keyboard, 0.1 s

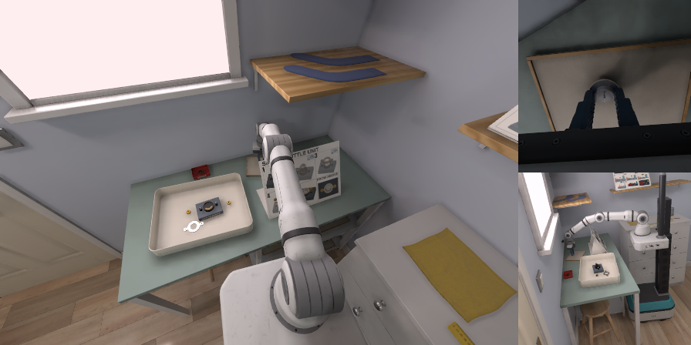R 18 792 824, -1 100 0, 100 1 -1, 26. Base. Head -14 48. Camera 828, 0 74 67, 100 0 0

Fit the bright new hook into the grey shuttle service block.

> a17 r7 s4 q1 x10
